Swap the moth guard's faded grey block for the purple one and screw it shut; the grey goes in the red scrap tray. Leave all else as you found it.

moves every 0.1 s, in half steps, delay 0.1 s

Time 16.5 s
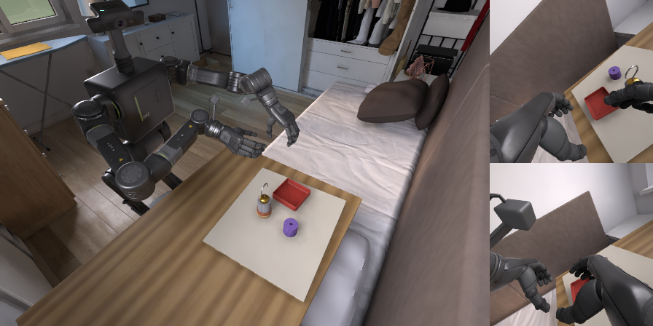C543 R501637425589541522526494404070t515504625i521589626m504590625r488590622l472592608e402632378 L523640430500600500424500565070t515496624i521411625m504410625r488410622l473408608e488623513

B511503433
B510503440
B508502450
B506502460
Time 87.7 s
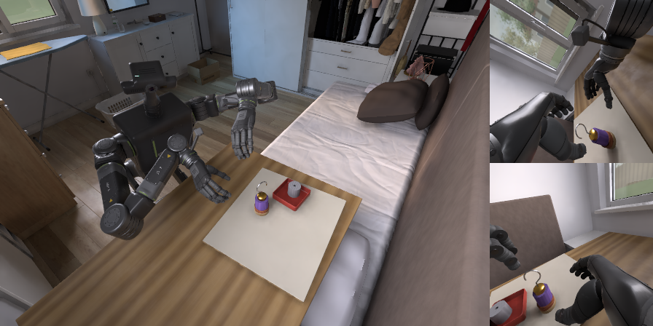C543 R476657396579562496505486401076t515501625i521592626m504592626r487593622l473594608e395660364 L493635416523588459542529586066t515494625i521413626m504413625r487412622l473410609e516635521

hold
hold
hold
hold
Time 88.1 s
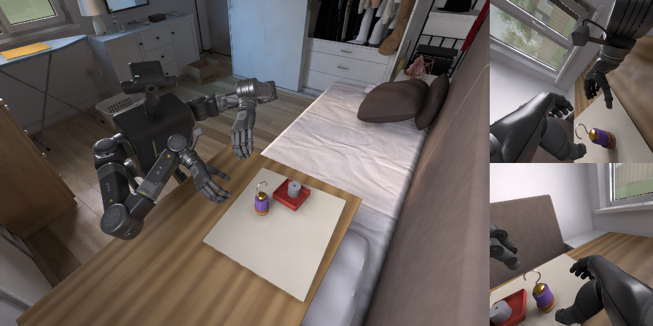C543 R476658396579562496505486401076t515501625i521592626m504592626r487593622l473594608e395660364 L493635416523588459542529586066t515494625i521413626m504413625r487412622l473410609e516635521

hold
hold
hold
hold
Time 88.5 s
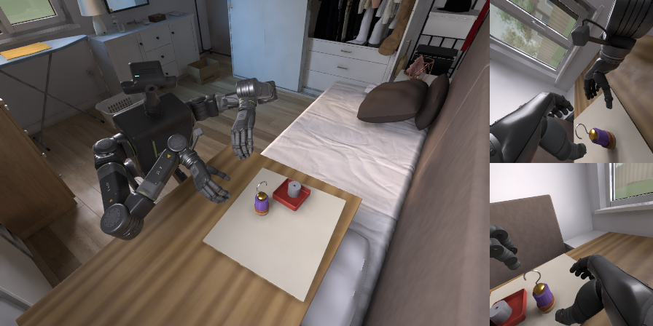C543 R476658396579562496505486401076t515501625i521592626m504592626r487593622l473594608e395660364 L493635416523588459542529586066t515494625i521413626m504413625r487412622l473410609e516635521

done
